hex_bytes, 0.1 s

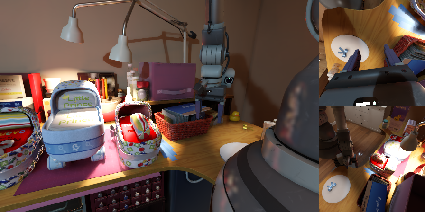R 191 187 555, 8 99 13, -85 0 53, 68. Camera 373, 1 26 97, 100 -2 0

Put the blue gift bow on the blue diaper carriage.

78D73E8508338078E9475
